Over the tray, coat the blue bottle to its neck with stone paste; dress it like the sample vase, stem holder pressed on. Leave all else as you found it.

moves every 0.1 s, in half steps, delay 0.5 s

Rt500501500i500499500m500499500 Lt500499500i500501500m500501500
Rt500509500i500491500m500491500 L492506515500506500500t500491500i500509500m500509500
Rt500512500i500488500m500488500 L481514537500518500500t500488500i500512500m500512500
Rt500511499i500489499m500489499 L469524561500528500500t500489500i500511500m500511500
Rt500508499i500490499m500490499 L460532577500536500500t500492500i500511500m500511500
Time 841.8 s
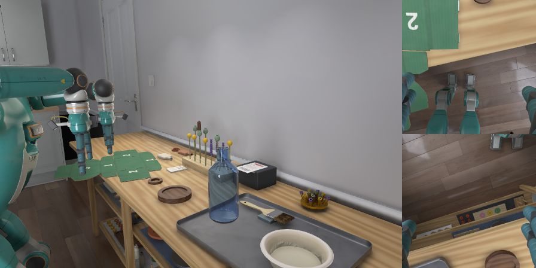C512 R414562448500600500468500595126t500425646i512574647m488574647e369504388 L407570526500600500531500405126t500575645i512426647m488426647e374516594

Rt500506500i500489500m500489500 L455534586500540500500t500494500i500511500m500511500
Rt500506500i500488500m500488500 L454536590500542500500t500494500i500511500m500511500
Rt500506500i500488500m500488500 L452536590501542502500t500494500i500511500m500511500
Rt500507500i500488500m500488500 L452536590501542502500t500493500i500511500m500511500
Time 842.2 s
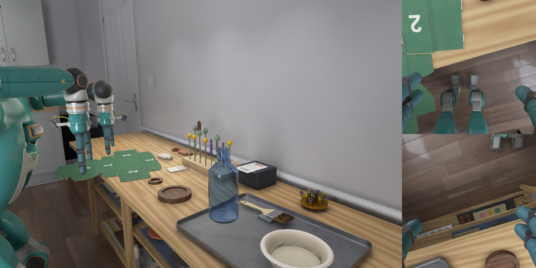C512 R414562448500600500468500595111t500435646i512563647m488563647e369504388 L404572531500600500523500403112t500565646i512436647m488436647e373517598

Rt500508500i500488500m500488500 L455534588500542500500t500492500i500511500m500511500
Rt500509500i500489500m500489500 L455536588500542500500t500492500i500511500m500511500
Rt500509500i500495500m500495500 L453536588501542502500t500491500i500512500m500512500
Rt500509500i500496500m500496500 L453534588501542502500t500491500i500512500m500512500e416496561
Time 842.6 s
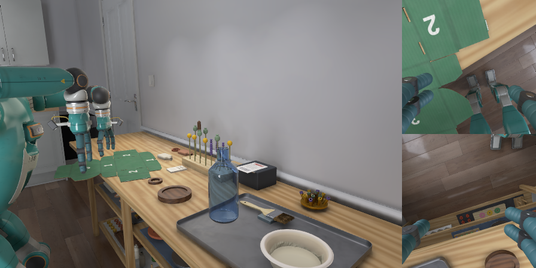C512 R414562448500600500468500595089t500444646i512550647m488550647e369504388 L394579550501600500493500400090t500557646i512449647m488449647e363522616

Rt500509500 L455534586500542500500t500491500i500505500m500505500e414490552
Rt500503500i500497500m500497500 L458534585500540500500t500489500i500506500m500506500
Rt500513498i500488498m500488498 L463528571500534500500t500488500
Rt500503500i500498500m500498500 L471520553500526500500t500499499i500503499m500503499
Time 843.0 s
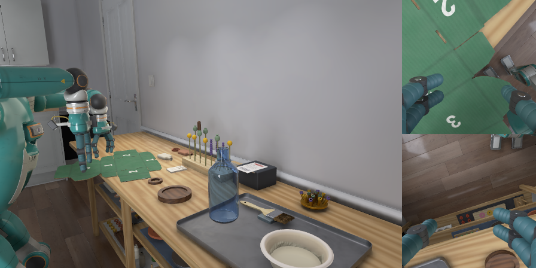C512 R414562448500600500468500595066t500453646i512536647m488536647e369504388 L384587569501600500462500407068t500548646i512463647m488463647e348525632

Rt500514497i500492498m500492498 L484512531500516500500t500491498i500509498m500509498
Rt500498501i500505501m500505501 Lt500495500i500501500m500501500
L500500502t500489498i500506499m500506499
Lt500499501i500497501m500497501
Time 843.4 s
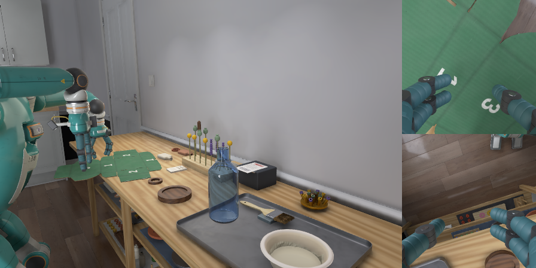C512 R414562448500600500468500595054t500462646i512533647m488533647e369504388 L375594588500600500437500422047t500535646i512472647m488472647e330524644

hold
Lt500503501
R501500502502502500500
R507500506502504499500
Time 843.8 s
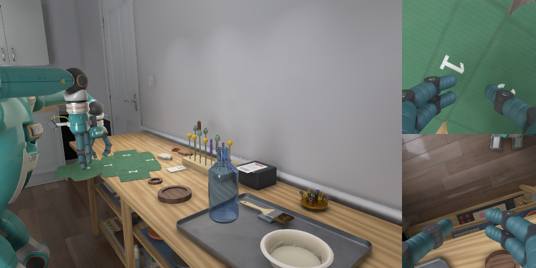C512 R414562448500600500468500595042t500470645i512529646m488529646e369504388 L372596593501600500429500429034t500527645i512477646m488477646e321523647

R510502509505508497500
R514502511507510496500
R517500516509512496500
R522500521512516494500
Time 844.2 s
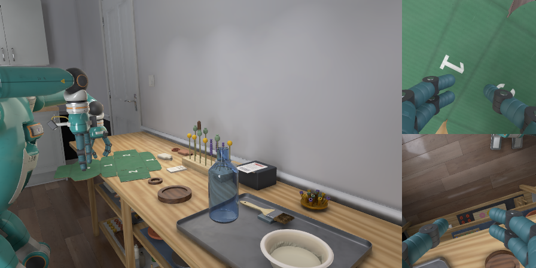C512 R414562448500600500468500595050t500466646i512532647m488532647e369504388 L372596593500600500430500429035t500527646i512475647m488475647e321523647

R526502529514518495500
R527502535515518495500
R529498544517518496500
R531496550517520496500
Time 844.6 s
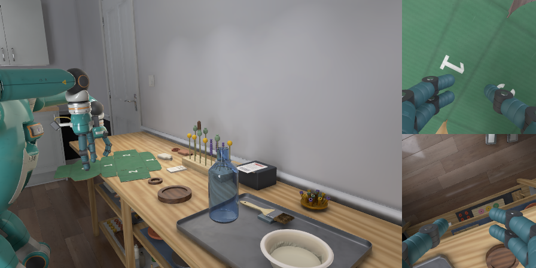C512 R416562450502600504474497596050t500466646i512532647m488532647e370506388 L372596593500600500430500429036t500527646i512475647m488475647e321523647

R533496559519520496500e538538521
R533492569521520497500e543536528
R531488579521520497500e547532536
R528486591519518498500e555530546
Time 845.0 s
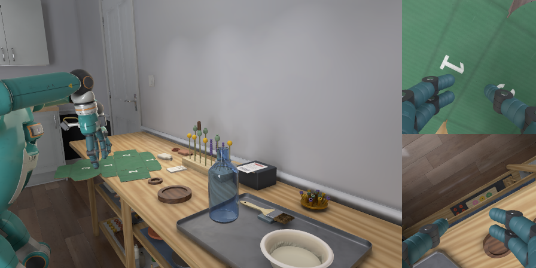C512 R422562457507599514486487598050t500466646i512532647m488532647e374514389 L372596593500600500430500429036t500527646i512475647m488475647e321523647

R526476600519516498500e561524557
R520472609518516500500e563518566
R514466616518514500500e561508574
R504458622517512498500e559496582 L500500500
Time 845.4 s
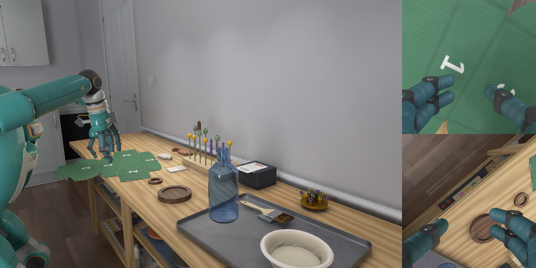C512 R429561471512596527501473596050t500466646i512533647m488533647e382523393 L372596593500600500430500429036t500527646i512475647m488475647e321523647

R495454626515512497500e556486587
R487452628513510497500e550476594
R479446626512508494500e543466598
R469444624512508493500e534456600
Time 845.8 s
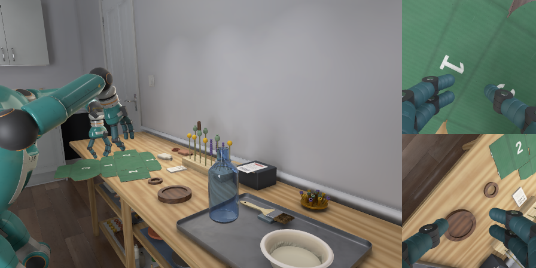C512 R434556493516591538513460591050t500466646i512533647m488533647e395528405 L372596593500600500430500429036t500527646i512475647m488475647e321523647

R459448622510508492500e526450600
R452444616509508490500e516438600
R446448609507506487500e506438598
R441450601507506487500e496432589
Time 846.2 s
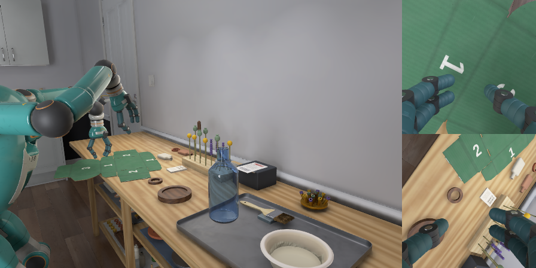C512 R433545521521586545519451585050t500466646i512533647m488533647e408525425 L372596593501600500430500429036t500527646i512475647m488475647e321523647

R439454593508506485500e488434588
R440458582508506485500e480434577
R442464575508506485500e474440576
R443466567508504483500e470442565
